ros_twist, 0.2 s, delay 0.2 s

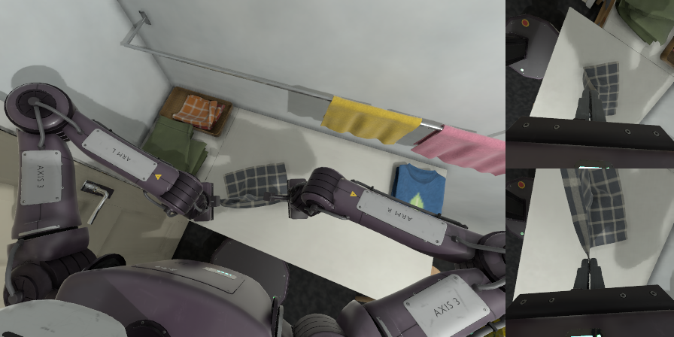R 367 -151 242, 16 16 -97, 95 22 20, 3. L 307 100 242, 20 1 -98, 95 23 20, 2. Base. Camera 213 -127 988, 29 15 -94, 22 -97 -9

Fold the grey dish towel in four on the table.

right_twist: {linear: {x: -0.042, y: -0.010, z: -0.060}, angular: {x: -0.05, y: 0.10, z: 0.00}}
right_gripper: {position: 0.000}
left_twist: {linear: {x: -0.040, y: -0.009, z: -0.060}, angular: {x: -0.03, y: 0.09, z: 0.00}}
left_gripper: {position: 0.000}
cmd_vel: {linear: {x: 0.000, y: 0.000}, angular: {z: 0.00}}
